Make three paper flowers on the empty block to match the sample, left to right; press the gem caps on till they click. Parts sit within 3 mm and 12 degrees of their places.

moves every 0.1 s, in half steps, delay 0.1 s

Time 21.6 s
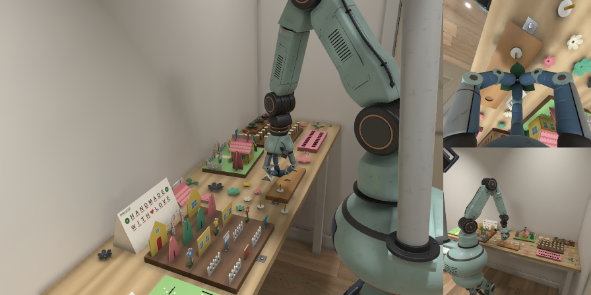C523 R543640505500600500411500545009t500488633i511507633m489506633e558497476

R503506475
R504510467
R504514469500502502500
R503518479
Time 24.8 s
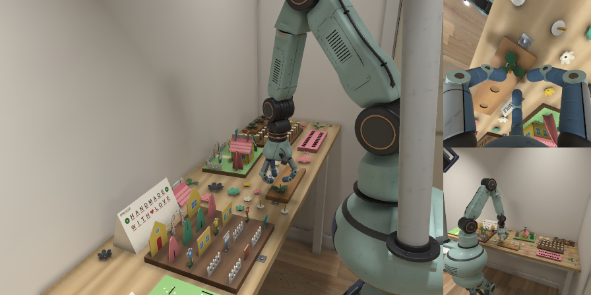C523 R539642499500600500408499539040t500471633i524514633m476514633e555497474

R411488526500466500500m498501500
R409492526500464500500
R409498528500464500500
R409502528500466500500
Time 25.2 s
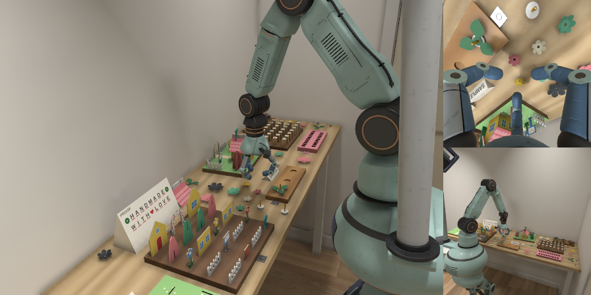C523 R521639505500600500401500515048t500467633i528516633m472516633e549500473

R409506526500466502500
R411510526500466502500
R420516524500468502500
R432522521500472502500
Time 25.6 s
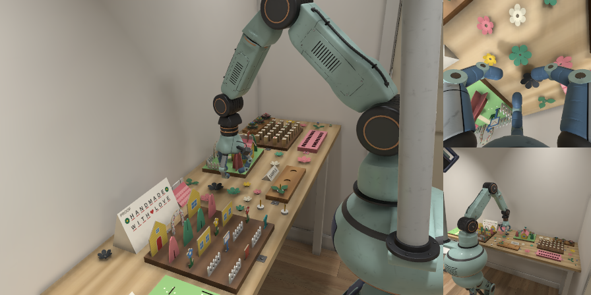C523 R499641512500600500401500486049t500468633i528516633m472516633e538511477

R449520515500480500500
R467514508502486500500
R484506504
R496502502500498502500
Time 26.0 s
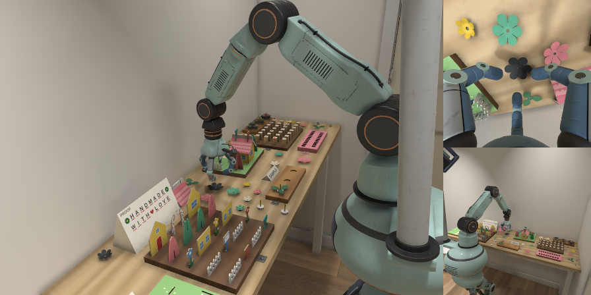C523 R489645515501600500404501472049t500468633i528516633m472516633e534516478

hold
hold
R502510500
R502520500
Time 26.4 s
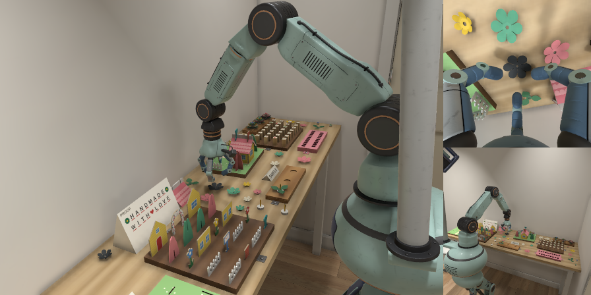C523 R489645515500600500404500471049t500468633i528516633m472516633e533517478

R500532500
R500538500
R500534500
R500526500
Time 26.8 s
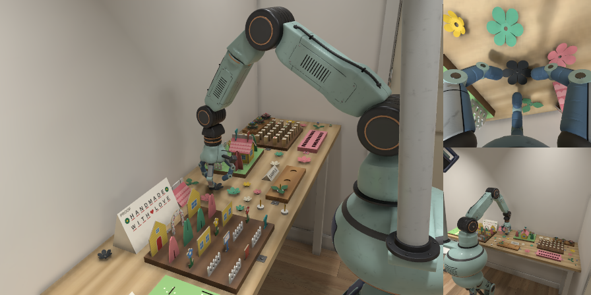C523 R489651515500600500404500472049t500468633i528516633m472516633e531521480

R500518500
R500512498
R500506500
hold
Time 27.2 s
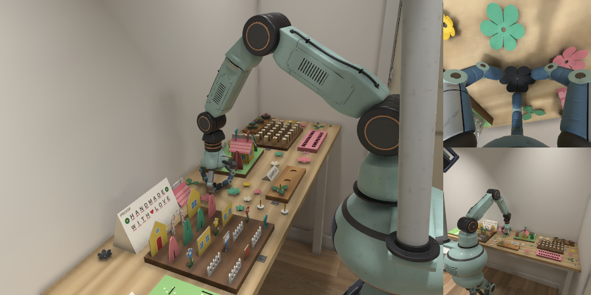C523 R489655515500600500404500472049t500468633i528516633m472516633e530524481

R500500500t500506500i495497500m505497500
Rt500501501i499499500m501499500
R500502500t500502499i497498498m503498498
Rt500502500i499500500m505497500
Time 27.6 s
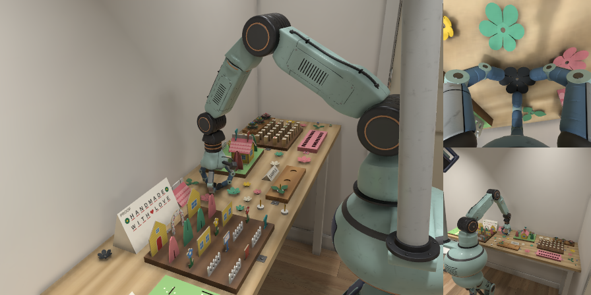C523 R489656515500600500404500472043t500471633i525515633m474515633e530524481

Rt500498500i499500500m504498500
Rt500499501i498499500m501500500
Ri497498499m501499499
Rt500501500
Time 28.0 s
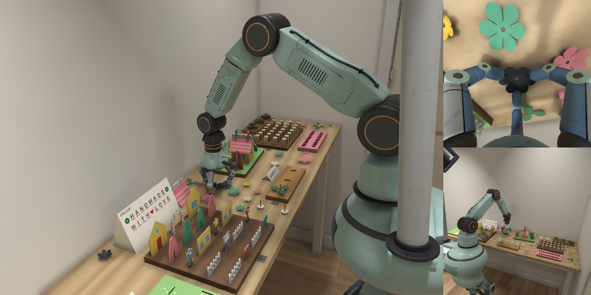C523 R489656515500600500404500472043t500469633i525514633m476514633e530524481

Rm502499499
hold
hold
R500490500
R504478499
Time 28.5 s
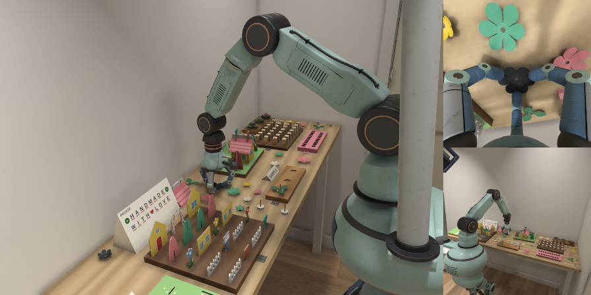C523 R489656515500600500404500472042t500469633i524514632m476513632e530524481

R520470495500496500500t500503498i496498499m503498499
R539466489500492500500
R562460482500488500500t500502499
R582460477500486500500m504499499
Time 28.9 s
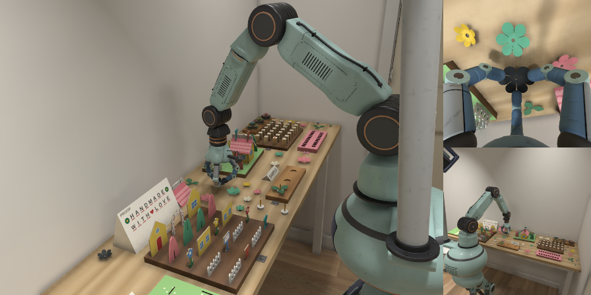C523 R495649513499600500405500468039t500471632i523513632m476513632e534518479

R594462476500484500500
R597464473500484498500t500502500
R599470473500484498500
R599478473500484498500
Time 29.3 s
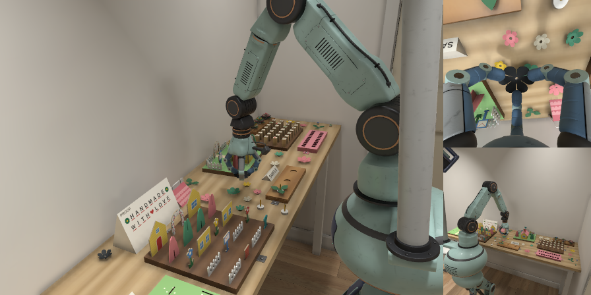C523 R515641507499600501410499457039t500471632i524513633m476513633e545504475

R592488476500486498500
R580496480500488498500
R558502484498490498500
R537504489
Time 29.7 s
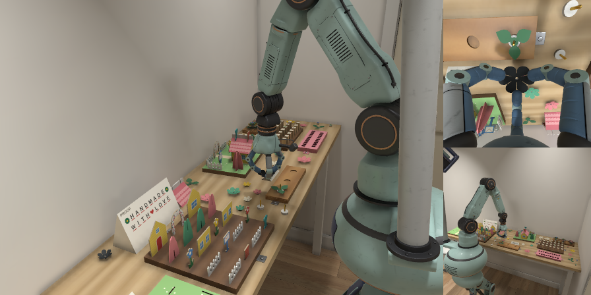C523 R534638502499600501415500448039t500471633i524513633m476513633e555497472

R517504494500498498500
hold
R500500500
hold
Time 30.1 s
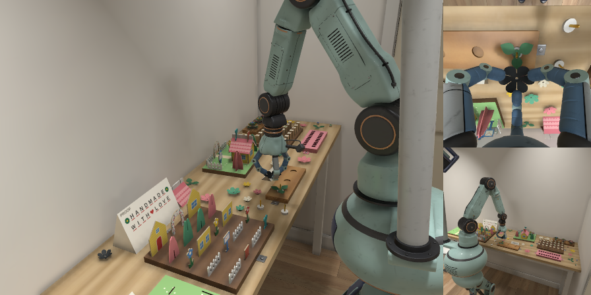C523 R538639501500600500416500446039t500471633i524513633m476513633e556496473

R502500500
R510502497
R519504491
R525510487
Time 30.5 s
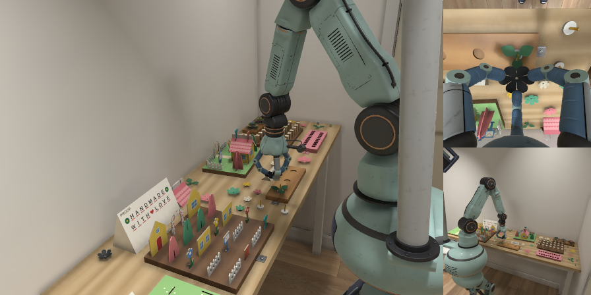C523 R539639501500600500416500446039t500471633i524513633m476513633e557496473

R526514486
R519516489
R507516495
R502516498
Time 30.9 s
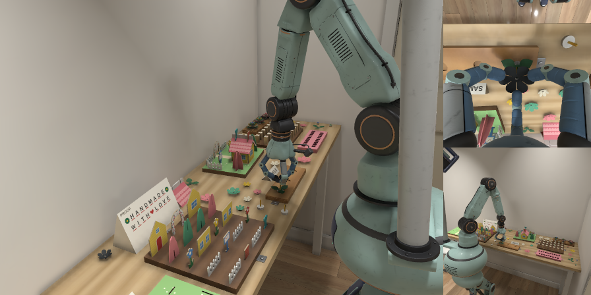C523 R544642498500600500416500446039t500471633i524513633m476513633e557496474

R500514500
R500512500
R500514500
R500514500
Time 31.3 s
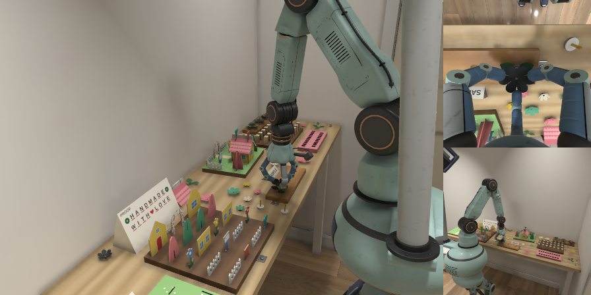C523 R544645498500600500416500446039t500471633i524513633m476513633e555498476

R500514500
R500516500
R500516500t500502499
Rt500501499i498499499m502499499
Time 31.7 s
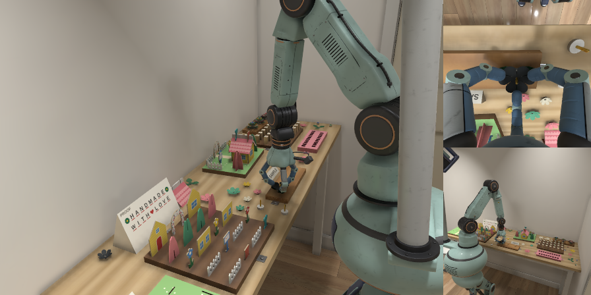C523 R544649498500600500416500446039t500471633i524513633m477513633e553502479

Rt500499500i501501500m499501500
Rt500498500i503502500m497502500
Rt500497500i504503500m496503500
Rt500498500m497502500
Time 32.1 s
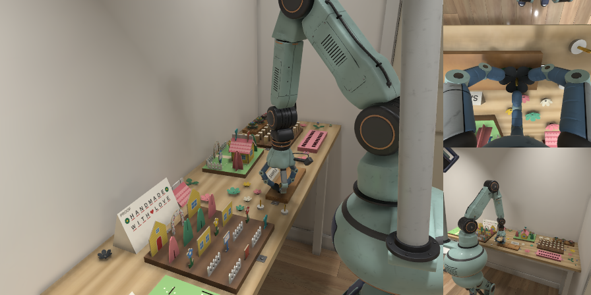C523 R544649498500600500416500446042t500470633i525514633m475514633e553502479

hold
hold
R500490500
R498478500t500499501i499500500m501500500
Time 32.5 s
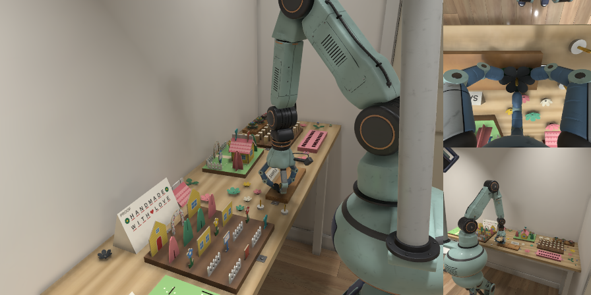C523 R544649498500600500416500446047t500469632i527516633m473516633e553502479

R494472501500498500500t500501500i497498499m503498499
R488472500500496500500t500499501i499500500m501500500
R469478498500492500500t500502499i497498499m503498499
R447486497500488500500i500500501m499500500
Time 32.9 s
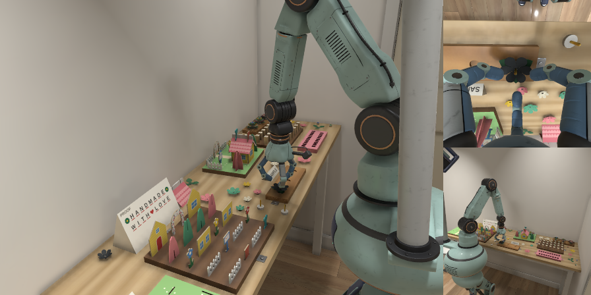C523 R542643498500600500417500444045t500468633i526515632m474515632e555498475

R425492500500482500500i497498499m502498499
R411496499500478500500m502499499
R403500496500476500500i501500500m499501500
R401502497500476500500t500500501i502501501m498501501
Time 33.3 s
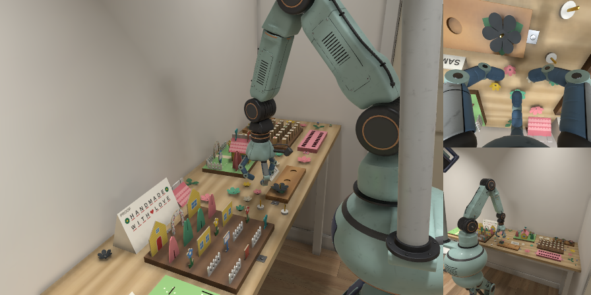C523 R525642498500600500426501433040t500470632i523514632m476514631e550499472

R399502497498476502500
R401504497498476502500
R403508496500476502500
R405508496500476502500
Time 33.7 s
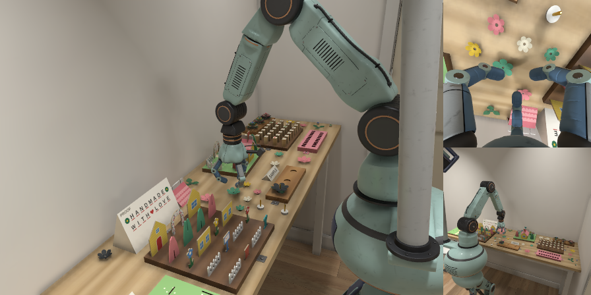C523 R503642497500600500439500421043t500470633i525515633m474515632e540505470

R413508497500480502500
R427508497500484500500
R449506498500488500500
R466504500500490502500
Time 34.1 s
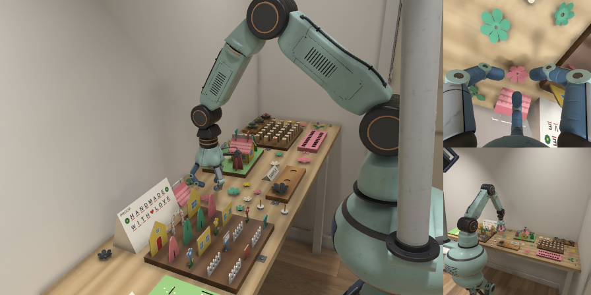C523 R485644497501600500451500413043t500470633i526515633m474515632e532512469

R484502500
hold
R500500500
hold
R500502500
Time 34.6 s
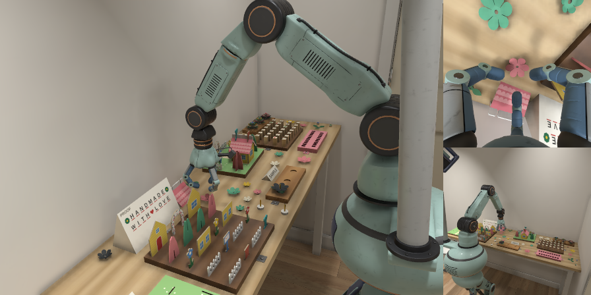C523 R482645497500600500454500411043t500470633i526515633m474515632e530514469

R500510500
R500520500
R500530500
R500538500
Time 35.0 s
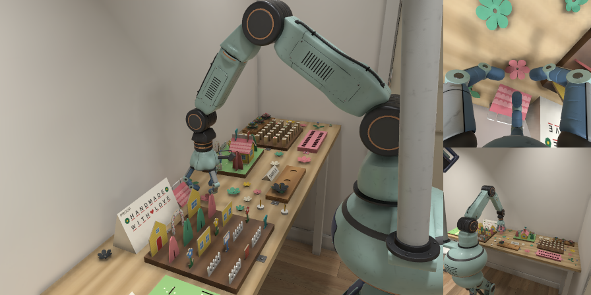C523 R482648497500600500454500411043t500470633i526515633m474515632e529516470

R498534500
R500524500
R500516500
R500514500t500507500i495497500m505497500
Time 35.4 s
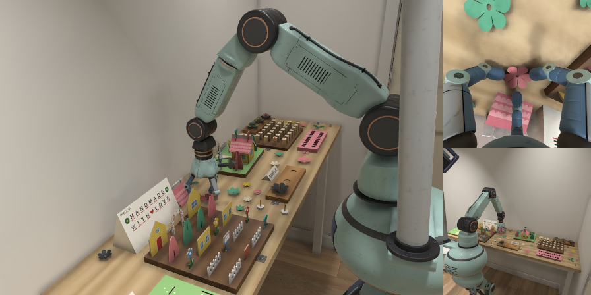C523 R482654497500600500454500411043t500470633i526515633m474515632e526520471

R500510500t500502499i499499499m501500499
Rt500503499i497498499m503499499
Rt500504500i496498500m504498500
Rt500504501m508495501
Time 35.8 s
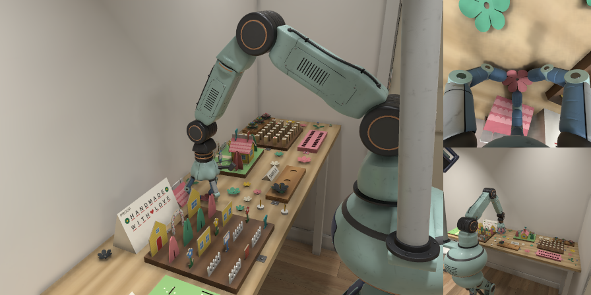C523 R482656497500600500454500411037t500474632i523513632m477514632e525522472

Rt500499500i500500501m501499500
Rt500500498i498498498m501499498
R502502500
R500492500t500503499i496498498m502499499
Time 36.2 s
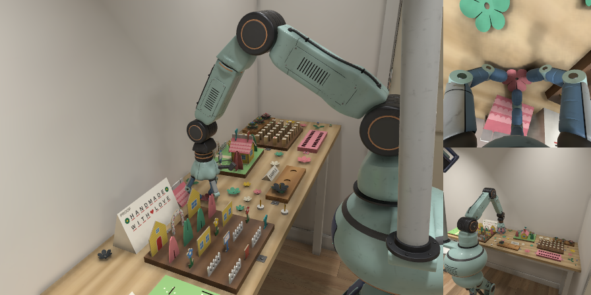C523 R482656497500600500454500411033t500475632i521512632m479512632e525521472

R502482500i497499500
R516474500
R533470502i498498499
R553466503
